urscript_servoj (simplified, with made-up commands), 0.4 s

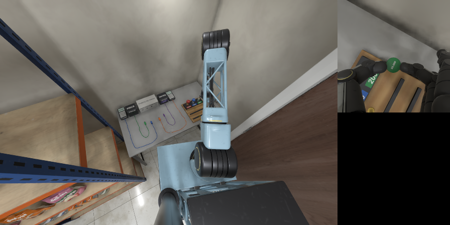R joints 10 60 -14 110 17 -14 103, 686 -321 871, 31 -37 -88, -72 -69 4, 26, tips 0 -26 158, 30 103 173, 0 23 160, -30 103 173. Torso joints 692. Base. Camera 7 193 1828, 52 -7 -85, -14 -99 0
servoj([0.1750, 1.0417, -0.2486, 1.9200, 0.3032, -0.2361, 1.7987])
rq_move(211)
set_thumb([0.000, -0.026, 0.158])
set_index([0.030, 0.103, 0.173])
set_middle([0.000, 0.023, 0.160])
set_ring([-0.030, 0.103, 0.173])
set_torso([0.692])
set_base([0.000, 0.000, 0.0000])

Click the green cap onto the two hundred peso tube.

servoj([0.1846, 0.9955, -0.1579, 1.9415, 0.1182, -0.2678, 1.7176])
rq_move(236)
set_thumb([0.000, -0.022, 0.156])
set_index([0.030, 0.099, 0.175])
set_middle([0.000, 0.016, 0.156])
set_ring([-0.030, 0.108, 0.170])
set_base([0.000, 0.000, 0.0001])
